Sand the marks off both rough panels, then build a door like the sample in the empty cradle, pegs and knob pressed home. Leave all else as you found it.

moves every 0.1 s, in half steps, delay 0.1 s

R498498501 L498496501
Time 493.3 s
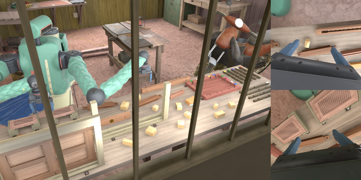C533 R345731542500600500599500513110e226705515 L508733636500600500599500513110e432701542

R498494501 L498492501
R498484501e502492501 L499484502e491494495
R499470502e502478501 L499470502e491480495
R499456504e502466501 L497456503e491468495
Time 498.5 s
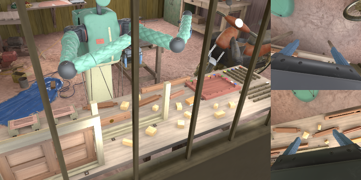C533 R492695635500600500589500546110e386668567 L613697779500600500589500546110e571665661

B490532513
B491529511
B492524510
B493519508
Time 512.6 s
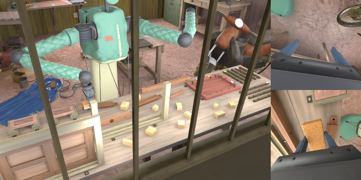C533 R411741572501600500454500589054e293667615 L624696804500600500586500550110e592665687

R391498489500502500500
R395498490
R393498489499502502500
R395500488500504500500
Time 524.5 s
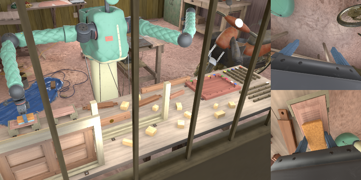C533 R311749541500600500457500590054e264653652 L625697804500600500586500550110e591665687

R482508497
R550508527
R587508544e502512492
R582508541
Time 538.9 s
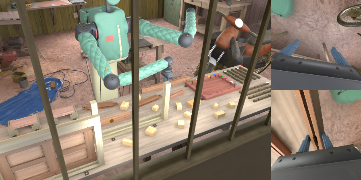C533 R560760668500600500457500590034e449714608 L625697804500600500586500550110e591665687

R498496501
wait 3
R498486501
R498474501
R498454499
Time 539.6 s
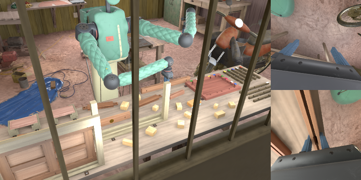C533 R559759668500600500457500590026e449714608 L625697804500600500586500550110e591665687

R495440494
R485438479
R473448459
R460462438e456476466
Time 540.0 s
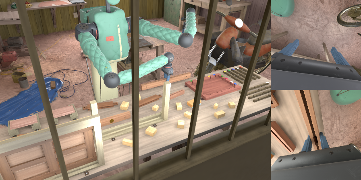C533 R558749666500600500457500590026e448709606 L625697804500600500586500550110e591665687

R448472420
R444480413
R444482408
R444482408
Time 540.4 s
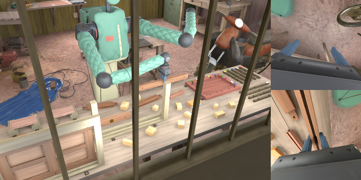C533 R549743650500600500457500590026e435705597 L625697804500600500586500550110e591665687

R444484408
R443486410
R445488411
R444490408e431484478
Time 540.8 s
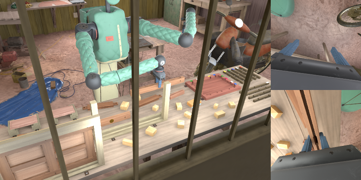C533 R537741630500600500457500590026e418702590 L625697804500600500586500551110e592665687

R443492410e435482481
R443492410
R443494410
R444496408
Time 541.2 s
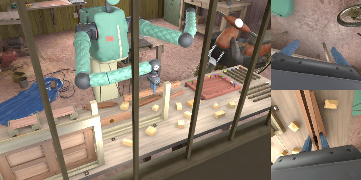C533 R525740610500600500457500590026e402699586 L625697804500600500586500550110e592665687

R444498408
R443500410
R444502413
R445504411e455490497
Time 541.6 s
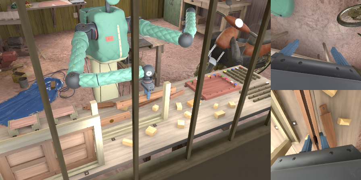C533 R513741590500600500457500590026e387697584 L625697804500600500586500550110e592665688

R444504408e457488498
R444506408e463492499
R443508410e466494501
R444510413
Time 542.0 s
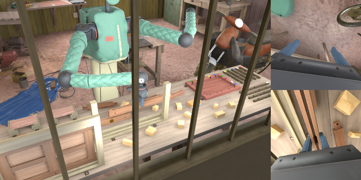C533 R502743570500600500457500590026e376694584 L625697804500600500586500550110e592665688

R446510413
R448512416
R452510423
R464508446
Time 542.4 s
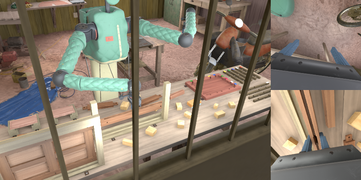C533 R490746550500600500457500590026e368693584 L625697804500600500586500550110e592665688

R475504465
R486500483
hold
hold
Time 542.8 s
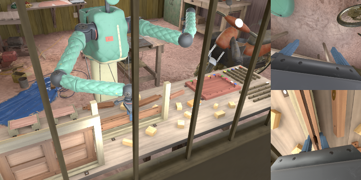C533 R485748541500600500457500590026e365693585 L625697804500600500586500550110e592665688

hold
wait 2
R499496502
hold
hold
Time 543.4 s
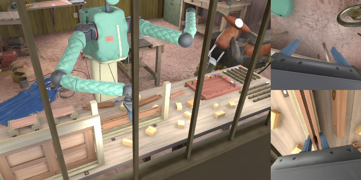C533 R485748541500600500457500590026e365693585 L625697804500600500586500550110e592665688

hold
R499496498499500502500
R498498493497500503500
R500498492497500503500
R498500491497500503500
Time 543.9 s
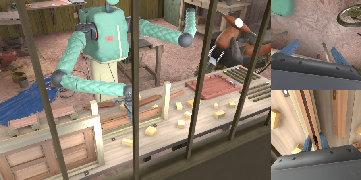C533 R485749541498600499457500590026e366693584 L625697804500600500586500550110e592665688

R497510495
R498520499e519508499
R505516506500500500500
R508504507
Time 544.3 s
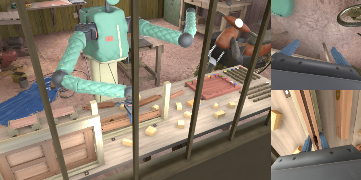C533 R485752539497600498457500590026e367693584 L625697804500600500586500550110e592665688

R507504506501500498500
R501510502503498497500 L498498501
R499514504504500495500
R499514504503500497500
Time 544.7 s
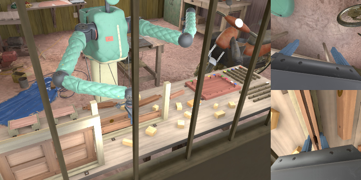C533 R486754540498600499457500590026e368694585 L625697804500600500586500550110e592665688

R497510503
R495504503500500500500
hold
hold
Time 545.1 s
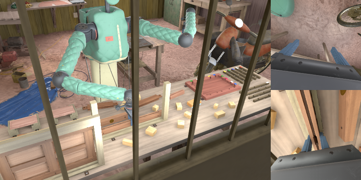C533 R486757540500600499457500590026e367696585 L625697804500600500586500551110e592665688

hold
R497498503
R497498503502500501514
hold
hold
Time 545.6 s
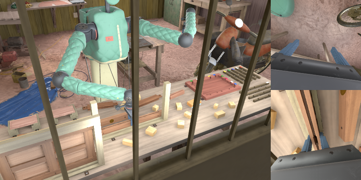C533 R486757540500600500457500590026e367696585 L625697804500600500586500550110e592665688

hold
hold
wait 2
R498486499
R498470501
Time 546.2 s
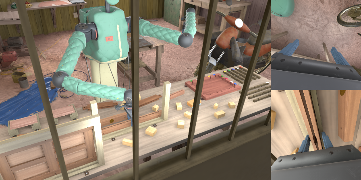C533 R486757540500600500457500590040e367696585 L625697804500600500586500550110e592665688

R491454508501502496500
R485444516502502494518
R470450533503504488500
R454462551505506485500e431498513
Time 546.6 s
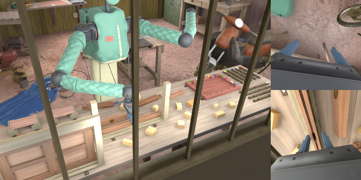C533 R485748541502600501458500591040e364693585 L625697804500600500586500550110e592665688

R437476565506508481500e410504522
R433486572509510478500e402508529
R430498575509510478500
R430500575509508478500
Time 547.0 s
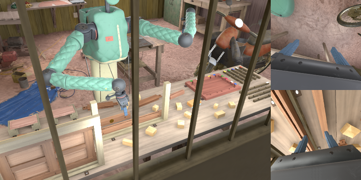C533 R473743554515599504463502593058e344693590 L624697804500600500586500550110e592665688

R432504576509508478500
R432508576510508480500
R432510576510510480500
R432512576509510478500
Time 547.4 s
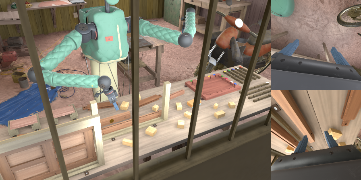C533 R459744570531595508470502595058e320693600 L624696804500600500586500551110e592665688

R432512574508508479500e408474558
R432514574508506481500
R436514569504504487500
R442516562502504492500
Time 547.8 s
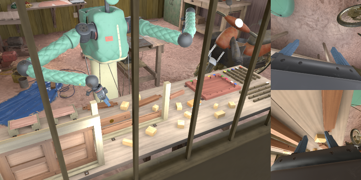C533 R444747586546588511476501597058e297687614 L624696804500600500586500550110e592665687

R457512546
R473506529
R487502515
hold
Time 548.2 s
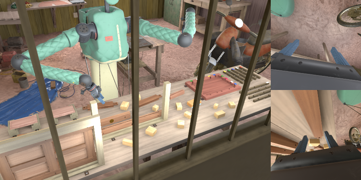C533 R434750596549587511478501598058e287681623 L624696804500600500586500551110e592665687

hold
R499496502
hold
R499504504
R501512502
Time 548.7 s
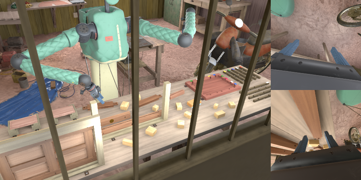C533 R433750597549587511478500598058e286681623 L624696804500600500586500550110e591665687

R501524502
R501532502
R501534502
R499532502
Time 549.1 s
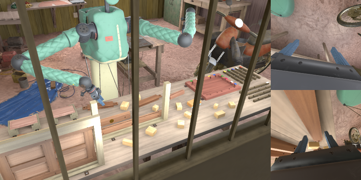C533 R434755597549587511478500597058e287683623 L624696804500600500586500550110e591665687

R499522502
R499514502
hold
hold
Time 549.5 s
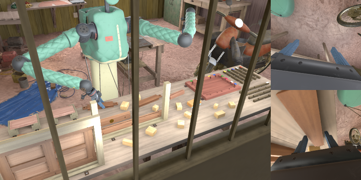C533 R434761597549587511478500597058e288685623 L624696804500600500586500550110e592665687

R499498502500500500460
R499498502500500500460
R501496502500500500460
R501496502500500500460
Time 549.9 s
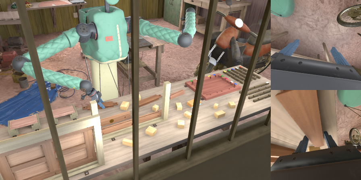C533 R434762597549587511478500597044e288685623 L624696804500600500586500550110e592665687

R499496502500500500490
R499496502500500500490
R499496502500500500490
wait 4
R499486502
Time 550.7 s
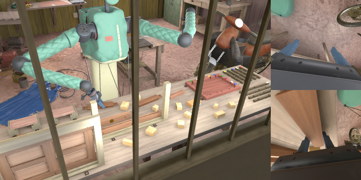C533 R434762597549586511478500597043e288685623 L624696804500600500586500550110e592665687

R499472502
R499456502
R500442500498498501500
R500438492493492504500
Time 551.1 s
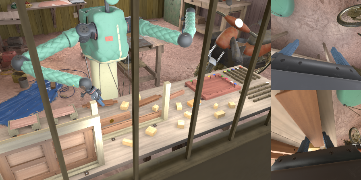C533 R434755597549587511478500597043e287683623 L624696804500600500586500550110e592665687

R501444482488488507500
R501454469481484509500
R502462459476480512500e526504474
R503468455473476513500e529504471
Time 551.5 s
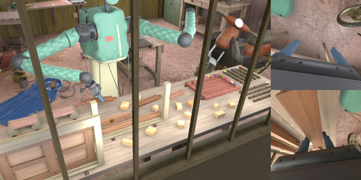C533 R434744591543590506468510594043e288681621 L624696804500600500586500550110e592665687

R502468451473476513500
R500468450473478513500
R502468451473478513500
R503468449471478512500
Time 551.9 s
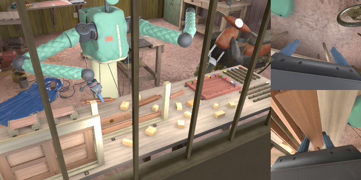C533 R434738580534594494450523584043e293681617 L624696804500600500586500550110e592665687

R503470447471478512500
R503472447473476513500
R503474449473476513500
R503474449473478513500
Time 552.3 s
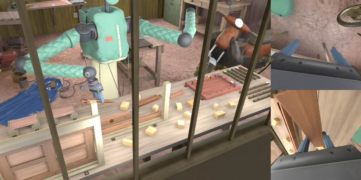C533 R435733568527594481434533567043e297681613 L624696804500600500586500550110e592665687

R503474447471478512500
R503474447471478512500
R503474449471478512500
R504476451473476513500
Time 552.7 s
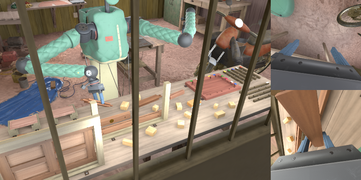C533 R435728556523591466420538547043e301681610 L624696804500600500586500550110e592665687

R504480451473476513500
R504478451471478512500e514498487
R503478453471478512500
R505478456473478513500
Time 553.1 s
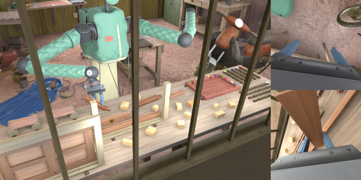C533 R436724545521585452410537525043e303681608 L624696804500600500586500550110e592665687

R504480457473476513500
R504480459471476512500
R503482461472478510500
R504482466473478513500
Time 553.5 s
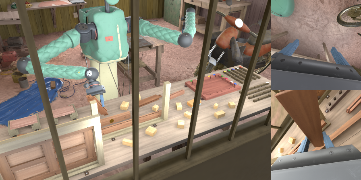C533 R437721535523576439405530501043e304680607 L624696804500600500586500550110e592665687

R503484470473478513500
R504484472473476513500
R505486474474476511500
R504486478472478510500
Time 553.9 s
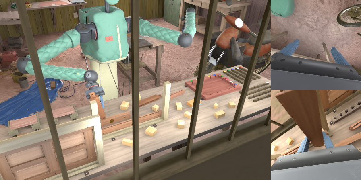C533 R438718528528566430404519480043e303680608 L624696804500600500586500550110e592665687

R503488482471478512500
R505490485476478512500
R507494483478480510500
R508502481483486508500
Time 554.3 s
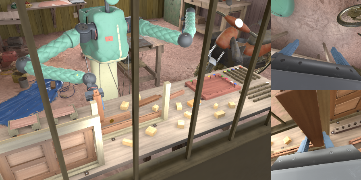C533 R439717523535554424408505462043e302680609 L624696804500600500586500550110e592665687

R510510480491492503500
R511512484496498501500
R507510490
hold
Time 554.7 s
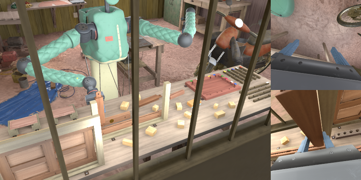C533 R441720519537550422410500457043e303681608 L624696804500600500586500550110e592665687

hold
hold
hold
hold
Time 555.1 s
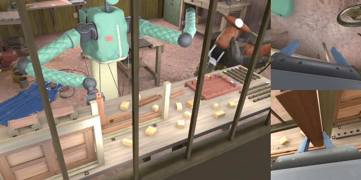C533 R441720519537550422410500457043e304682608 L624696804500600500586500550110e592665687

R501496502
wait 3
R499496502
R502500499498498499500
R502506499
